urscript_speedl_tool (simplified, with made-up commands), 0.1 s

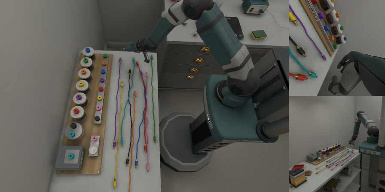R -27 894 753, 5 87 49, -99 -2 14, 16, tips 17 25 106, 17 68 108, 6 43 74. Base. Camera 994, 5 90 44, 100 -6 0

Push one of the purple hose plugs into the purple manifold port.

speedl(in_tool([0.082, 0.187, 0.099, -0.13, -0.03, -0.15]), a=5)
rq_move(213)
set_thumb([0.000, 0.000, 0.000])
set_index([0.000, 0.000, 0.000])
set_middle([0.000, 0.000, 0.000])
set_base([0.000, 0.000, 0.00])
